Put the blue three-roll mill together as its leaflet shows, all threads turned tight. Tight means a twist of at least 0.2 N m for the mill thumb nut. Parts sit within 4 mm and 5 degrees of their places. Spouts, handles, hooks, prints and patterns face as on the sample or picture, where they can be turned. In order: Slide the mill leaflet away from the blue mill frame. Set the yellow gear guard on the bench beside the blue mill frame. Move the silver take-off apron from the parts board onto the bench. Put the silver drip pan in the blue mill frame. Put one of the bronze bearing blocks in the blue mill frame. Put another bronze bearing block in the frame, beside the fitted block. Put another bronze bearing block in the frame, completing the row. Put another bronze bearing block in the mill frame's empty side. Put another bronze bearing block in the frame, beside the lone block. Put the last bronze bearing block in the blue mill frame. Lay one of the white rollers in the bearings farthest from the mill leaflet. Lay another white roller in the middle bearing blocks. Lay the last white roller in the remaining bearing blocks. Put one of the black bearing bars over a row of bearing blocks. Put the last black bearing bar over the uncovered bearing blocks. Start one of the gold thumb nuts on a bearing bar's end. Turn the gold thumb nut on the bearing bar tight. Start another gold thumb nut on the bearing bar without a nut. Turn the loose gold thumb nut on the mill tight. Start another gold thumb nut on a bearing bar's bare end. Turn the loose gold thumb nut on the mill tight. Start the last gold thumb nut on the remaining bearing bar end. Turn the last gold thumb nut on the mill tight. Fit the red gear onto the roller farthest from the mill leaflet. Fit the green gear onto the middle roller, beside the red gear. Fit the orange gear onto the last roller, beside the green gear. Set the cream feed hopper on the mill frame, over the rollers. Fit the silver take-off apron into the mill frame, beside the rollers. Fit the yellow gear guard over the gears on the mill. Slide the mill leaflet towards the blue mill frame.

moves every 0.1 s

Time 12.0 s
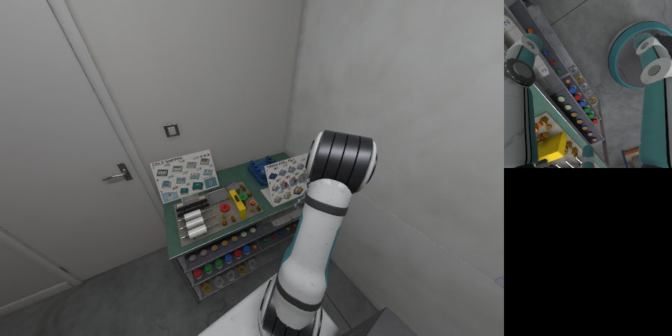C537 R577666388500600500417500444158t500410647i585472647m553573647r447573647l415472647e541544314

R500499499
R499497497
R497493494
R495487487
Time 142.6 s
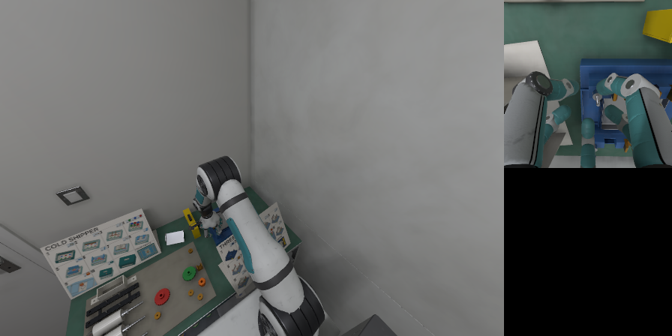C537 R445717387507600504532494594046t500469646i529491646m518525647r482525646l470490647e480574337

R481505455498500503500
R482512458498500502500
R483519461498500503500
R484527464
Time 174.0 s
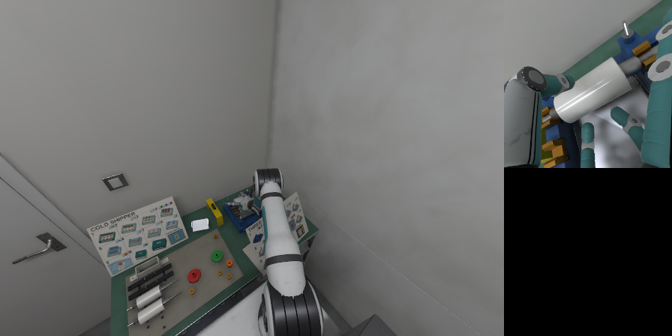C537 R482726452453556568531583453063t500461646i610464632m523532646r477532646l389464630e516600363

R484469466489499503500
R479467464487499504500l499500500
R476466463487499503500l500500501
R475466463488500502500l500500501
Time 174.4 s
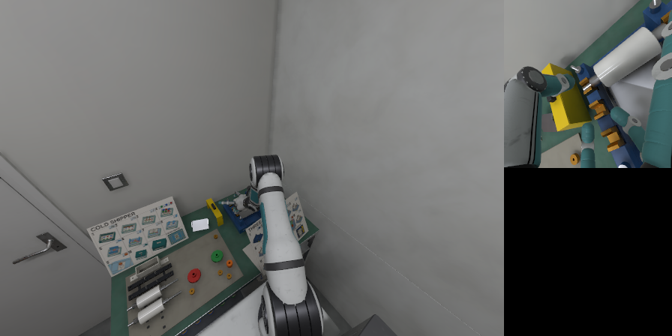C537 R474713437450565557528574439063t500461646i612463630m523532646r477532646l387463629e513581355

R474467463488500501500
R475467463489500500500
R475471462490500500500l499500499
R473477460490499499500
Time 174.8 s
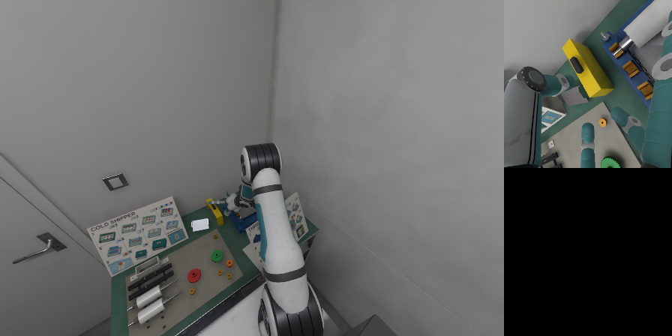C537 R463699420450573546526564427063t500461646i612463630m523532646r477532646l389464631e508565343

R472484458491499498500l498499498
R471491457491499497500
R470496456492498496500
R470498455493498496500
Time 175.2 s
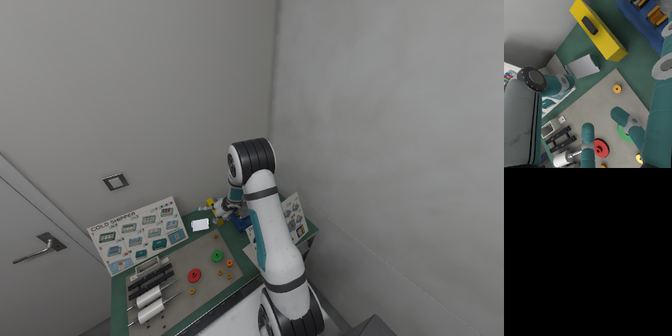C537 R451695404452580536530553421063t500461646i612463630m523532646r477532646l387463629e501557332

R470499454494498496500
R471499455495498496500
R471500455496497496500
R471500455497497496500
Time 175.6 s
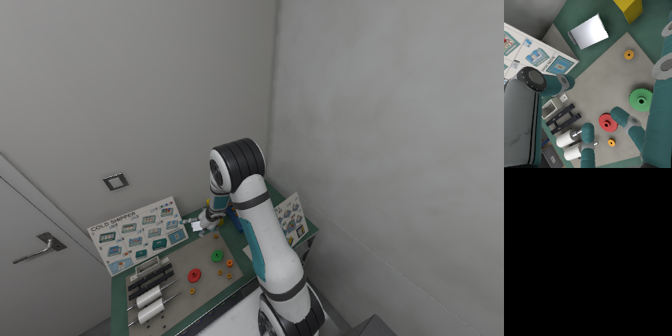C537 R437695381458586527536544418063t500461646i612463630m523532646r477532646l387463629e494553322

R471500454497497496500
R471499454498497496500
R471499455499496497500
R471500455500496497500
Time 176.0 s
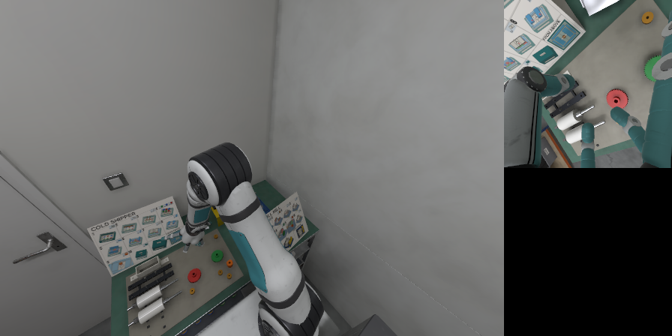C537 R423695361462590523543539419063t500461646i612463630m523532646r477532646l387463629e486551312

R472502455500496497500
R473506456500497497500
R475514459500498496500
R476523463501498496500
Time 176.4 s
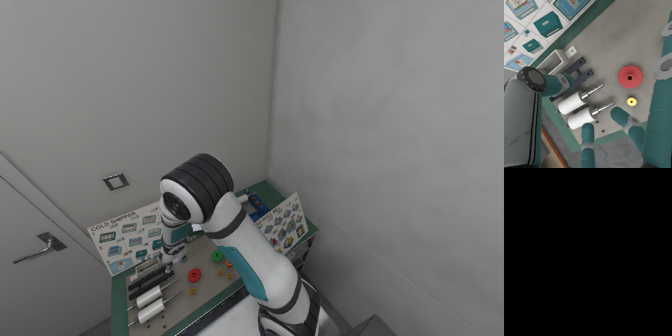C537 R411698342467592522549537421063t500461646i613463630m523532646r477532646l387463629e477553304

R478530466501499496500
R479535467501500496500
R479536467502500495500
R480536467502500496500
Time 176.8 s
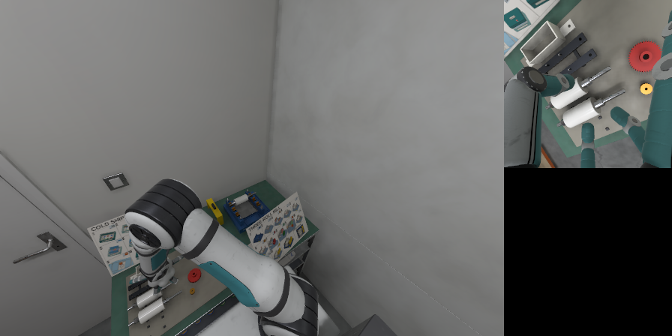C537 R401714326474593525552535422063t500461646i612463630m523532646r477532646l387463629e462564298

R480536467503501497500
R480536468504501498500
R481535469504500500500
R482532471504500501500
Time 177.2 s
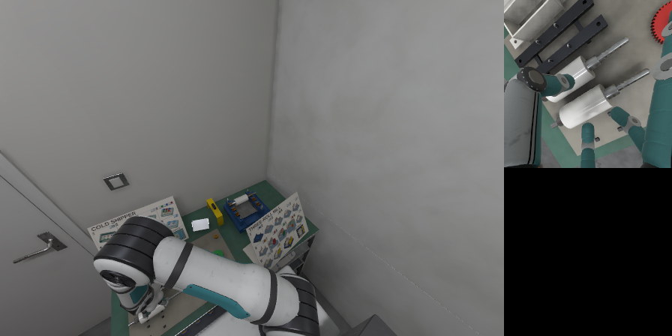C537 R392731312478593530552537423063t500461646i613463630m523532646r477532646l387463629e449580289

R486525477503501501500
R492516485502500501500
R497508492
hold
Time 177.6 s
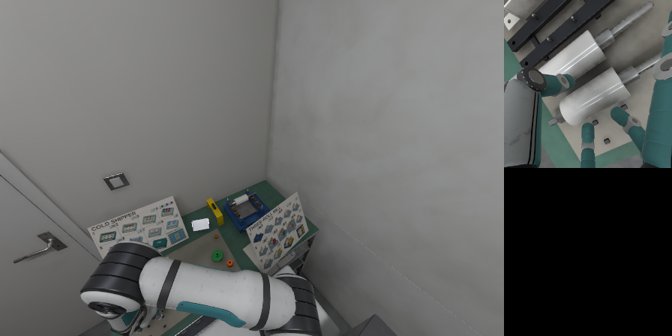C537 R387739305477591533552541425063t500461646i613463630m523532646r477532646l387463629e444589283

R501499500500500500500
R501499500
hold
R501500499
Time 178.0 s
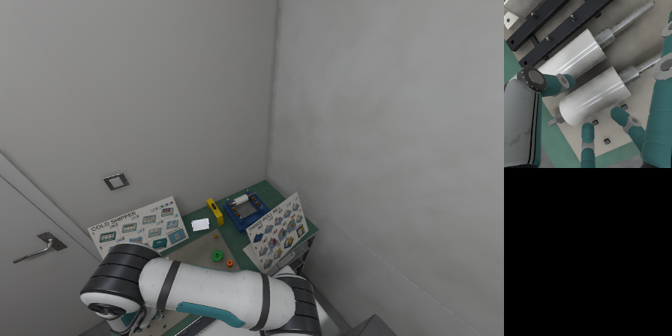C537 R387739305477591533552541425063t500461646i613463630m523532646r477532646l387463629e444589283

R502503499
R503509499
R503515500
R502518500
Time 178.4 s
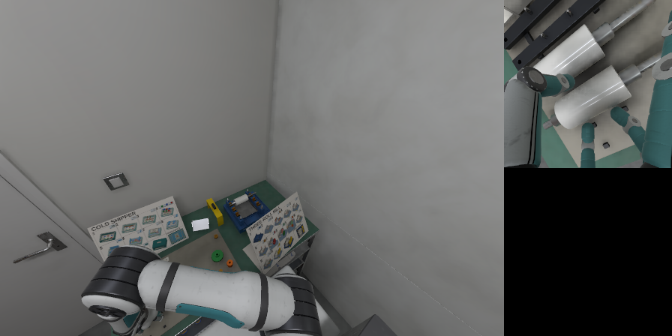C537 R388744305477591533552540425063t500461646i613463630m523532646r477532646l387463629e442592283

R501517500
R501512500
R502506501
R501501501
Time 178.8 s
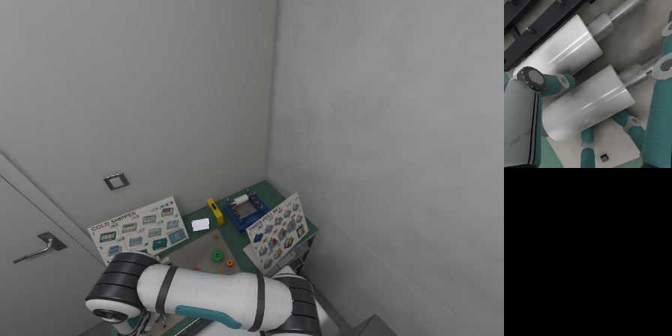C537 R388749305477591533552540425062t500461646i613463630m523532646r477532646l387463629e441597283

hold
Rm501501501r500501501
hold
Rt500503501m499498501r502499501
Rt500504500m498496500r503497500
Rt500504500m497496500r503496500
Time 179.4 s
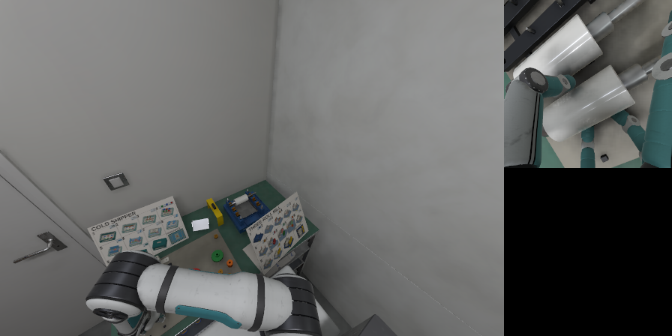C537 R387749305477592533552540424059t500463647i613463630m522530647r478530647l387463629e441598283

Rt500505500m499499500r503496500
Rt500501500r501500500
Rt500507497i499500501m496494498r503496498l502501501
R501500500t500517492i497501503m490486494r508488494l504501504
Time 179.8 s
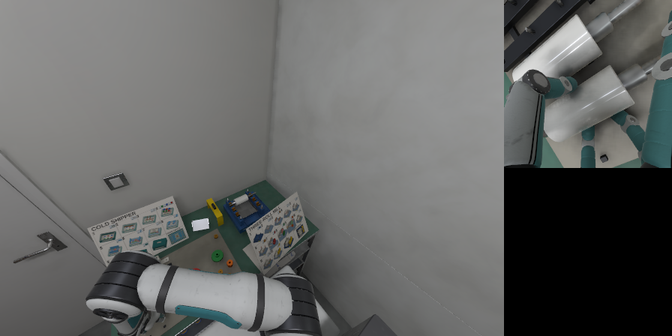C537 R388749305477592533552540425054t500466646i612463630m521530647r480528646l388464630e441598283

Rt500525487i494502506m486480490r513482490l506502505
Ri492503506m488483491l506502505
Rt500524488i493502506r511482491l508503506
Rt500524489i494502505m490483492l505502504
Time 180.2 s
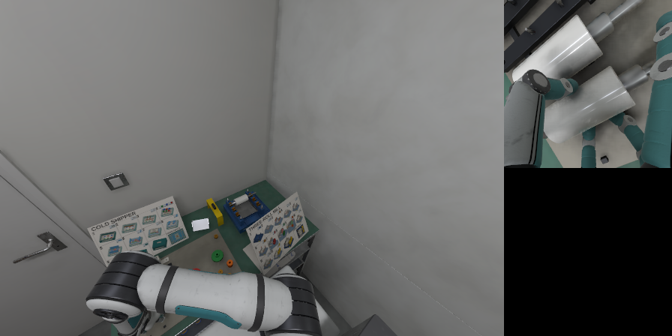C537 R388750305477591533552540425049t500467645i605466636m518527645r482527645l399467639e441598283

R501497499i494502504l502501502
R502494499i495502503r510482492
R502489500
R501483500i495502503m490482491r510481491
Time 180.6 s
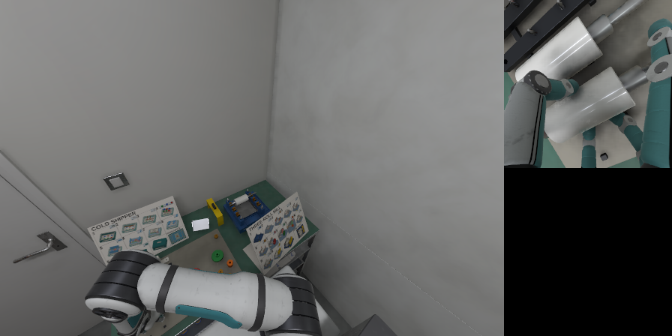C537 R388747305477591533552540425050t500468645i599468640m518528646r482528646l400468640e442596283

R501480500t500522489i494502504r510479490
R502480499
R501483499
R502489499
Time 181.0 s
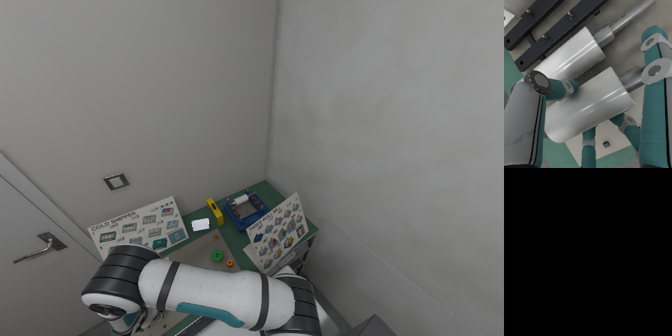C537 R388741305477591533552540425050t500468645i593470644m518528646r482528646l400468640e444590283

hold
hold
Ri500500499m491480490r509479490l501500500
hold
Rl502500501
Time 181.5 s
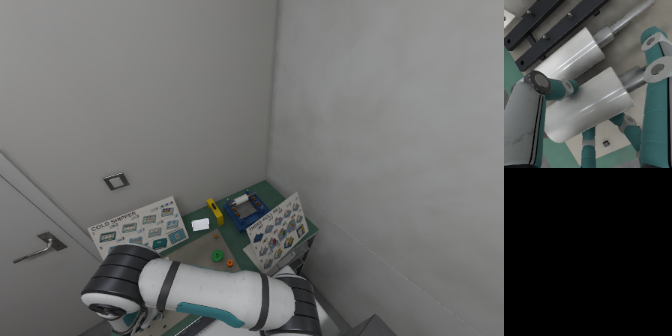C537 R388741305477591533552540425050t500468645i592470644m518528646r481528646l401468640e444590283

Ri497501501l505501503
R503497500
hold
hold
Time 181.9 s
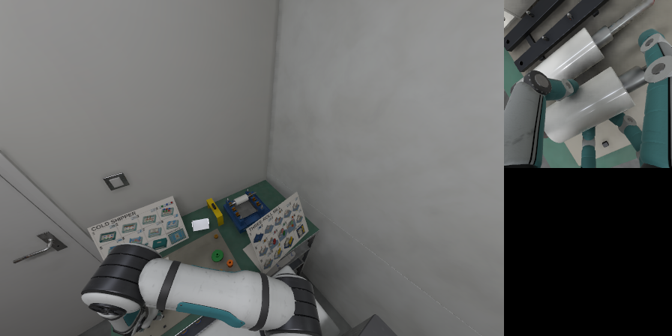C537 R388741305477591533552540425050t500468645i590471645m518528646r481528646l406469643e444590283

R502497500
Rm492479490r508478489l501501500
hold
R503495501500502501500
R504492503499505501500r508479490l503501501
R506488506498509502500
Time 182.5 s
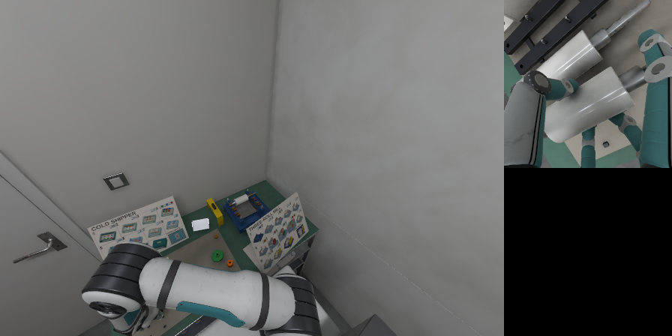C537 R389740306478592533549540422049t500468646i589471645m518528646r481527646l407470644e444589283

R509485509497513503500l504501502
R511484511497516503500
R510483511497518503500
R510482512496518503500
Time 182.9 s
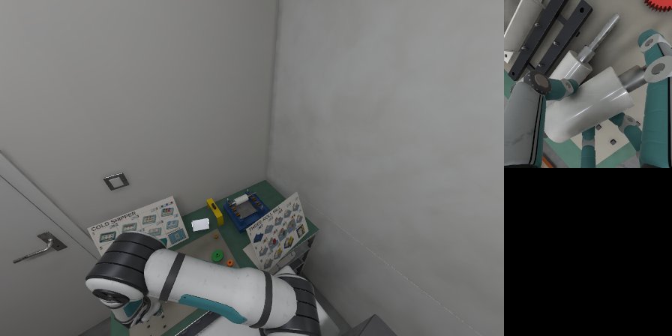C537 R392735311482592534527538411049t500468646i589471645m518528646r481527646l411471645e447584286

R511481513496518504500
R511482512496518504500
R511482511496518504500
R510482512496518504500
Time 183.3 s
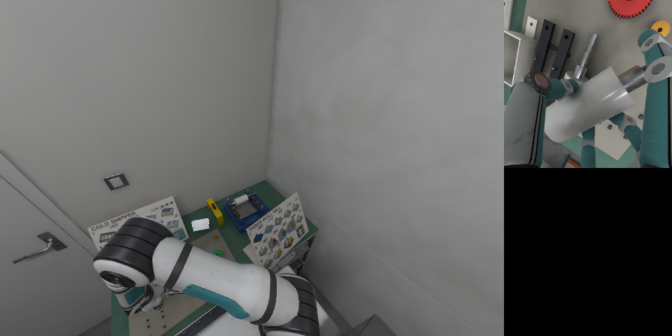C537 R396728317485594532499532405049t500468646i589471645m518528646r481527646l411471645e451578290

R510483512497518503500m493480491r507478490
R510483512497518504500
R510482511496518504500
R510482512496518504500
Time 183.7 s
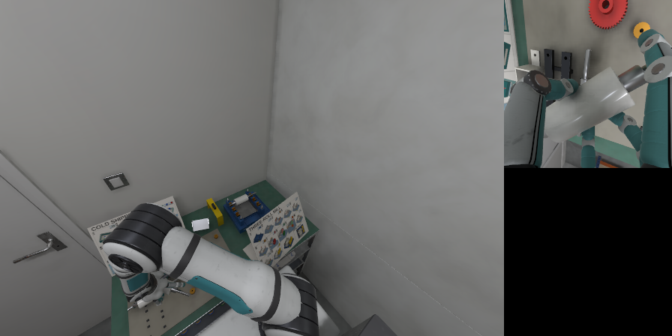C537 R400722322489595530471526408050t500468646i589471645m518528646r481527646l411471645e455572294

R510483512496517504500
R510483511496517504500
R510482511496518504500
R511483512497518504500
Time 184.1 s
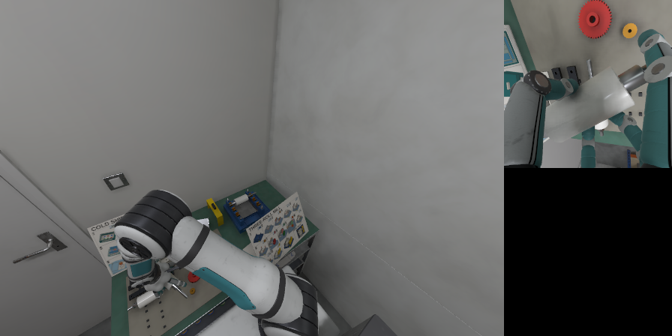C537 R404715327490596526445517418049t500468646i589471645m518527646r481527646l411471645e460567297

R510483512497518504500
R510483511496518504500
R510482511496517505500
R510482511496517505500
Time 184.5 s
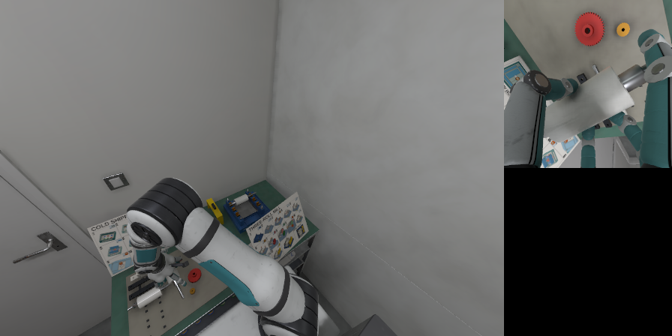C537 R408709333491597523424508436049t500467646i589471645m519527646r481527646l411471645e465562300

R510483511496518505500t499524488m494480491r506479490
R510483511496518504500
R510483512496518504500
R510484512496517505500
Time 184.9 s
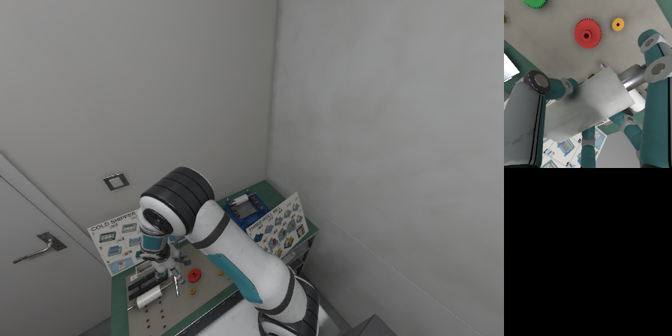C537 R411703338490598520409499459049t500467646i589471645m519527646r481526645l411471645e471558303

R511486512496517505500
R511489513496518504500
R511492514496518503500
R511495515496518503500
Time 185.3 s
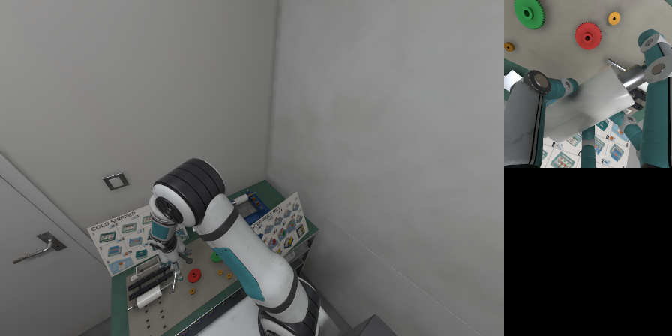C537 R415699344489598516401491486049t500467646i589471645m519526646r481526645l411471645e475555306

R512496515496517503500
R513497515496517503500t499524489m494481492r505479491
R513496514495518503500
R512496514495518504500
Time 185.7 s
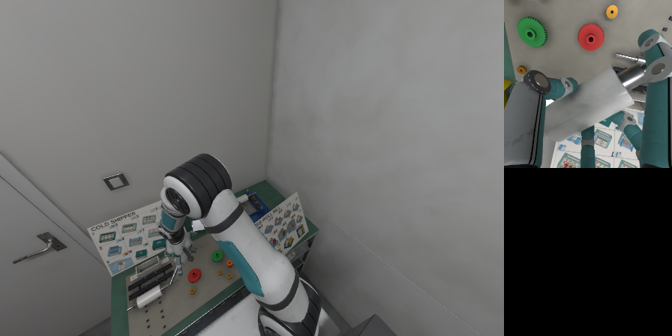C537 R420699351488599512402487514049t500466647i589471645m518526646r481525645l411471645e478555310

R512496515496518504500t499525487m495482492
R513497515496518503500
R513497515495517503500
R512497515495517503500
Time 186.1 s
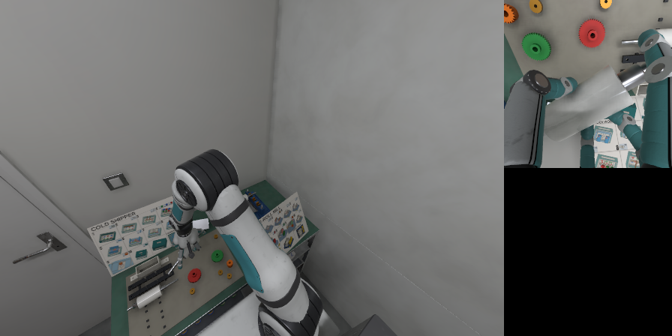C537 R425699357486599509410483541049t500466647i589471645m518526646r481525645l411471645e481555314

R512496515496518504500
R513496514496518504500
R514496514496518504500
R513497515496518504500
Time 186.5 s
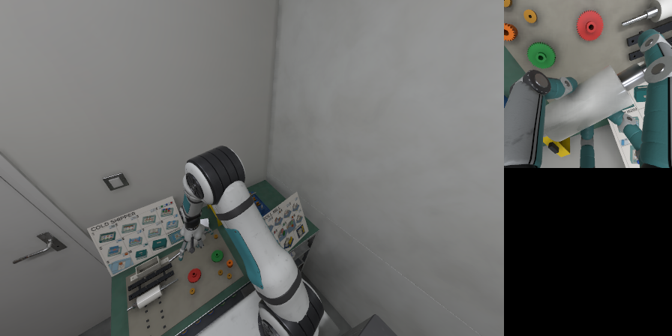C537 R429699364482598507427482566049t500466647i589471645m518526646r481525645l411471645e484555318

R512497514496516503500
R508496509497510502500t499526487m497482493r505481492
hold
hold
